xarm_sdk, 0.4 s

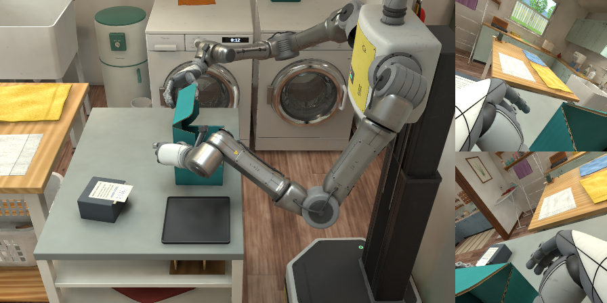R 686 -140 182, -6 87 -49, 99 -1 -13, 63, tips 12 9 134, 24 88 136, 6 88 135, -11 89 131. L 705 99 161, -1 -88 -47, -100 2 0, 60, tips 10 1 134, 16 -104 135, 7 -47 80, -11 -44 71. Base. Camera 565 1401 1084, -2 -81 -59, -100 2 0
right.set_servo_cartesian([686.1, -140.1, 182.5, -164.9, -59.8, 76.3])
right.set_gripper_position(514)
right.move_thumb(11.8, 8.8, 133.7)
right.move_index(24.5, 87.5, 135.6)
right.move_middle(6.3, 87.8, 135.4)
right.move_ring(-11.3, 89.0, 131.2)
left.set_servo_cartesian([704.6, 99.4, 160.8, -179.5, -61.9, -91.4])
left.set_gripper_position(494)
left.move_thumb(10.1, 1.3, 134.0)
left.move_index(16.2, -103.6, 135.4)
left.move_middle(6.9, -46.7, 80.0)
left.move_ring(-10.6, -43.7, 71.1)
base.move(0.0, 0.0, 0.0)

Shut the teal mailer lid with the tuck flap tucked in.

right.set_servo_cartesian([697.4, -151.2, 223.9, -140.2, -50.5, 57.6])
right.set_gripper_position(477)
right.move_thumb(12.3, 12.7, 133.8)
right.move_index(24.6, 87.1, 135.7)
right.move_middle(6.4, 87.4, 135.7)
right.move_ring(-11.2, 88.7, 131.4)
left.set_servo_cartesian([704.6, 99.6, 160.5, -179.5, -61.9, -91.3])
left.set_gripper_position(491)
left.move_thumb(10.5, 0.5, 134.1)
left.move_index(16.0, -103.7, 135.3)
left.move_middle(6.9, -46.7, 80.1)
left.move_ring(-10.6, -44.0, 70.4)
